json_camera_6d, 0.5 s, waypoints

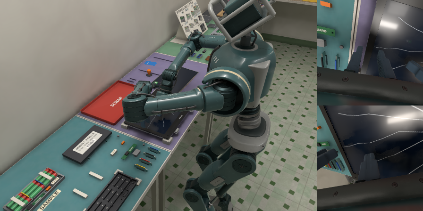R 5 45 1404, -24 96 18, 41 -7 91, 0. L -65 86 1322, 0 80 60, 47 -53 70, 32. Base. Camera 937, -1 -80 -60
{"right": {"position": [0.005, 0.045, 1.404], "rotation": [-0.879, -0.288, 0.379, 0.413, -0.068, 0.908], "gripper": 0.000}, "left": {"position": [-0.065, 0.086, 1.322], "rotation": [-0.880, -0.281, 0.383, 0.475, -0.529, 0.704], "gripper": 0.032}, "base": [0.000, 0.000, 0.000]}

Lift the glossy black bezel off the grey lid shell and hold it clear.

{"right": {"position": [0.006, 0.060, 1.416], "rotation": [-0.879, -0.285, 0.382, 0.416, -0.070, 0.907], "gripper": 0.000}, "left": {"position": [-0.064, 0.106, 1.337], "rotation": [-0.883, -0.277, 0.378, 0.469, -0.532, 0.705], "gripper": 0.032}, "base": [0.000, 0.000, 0.000]}
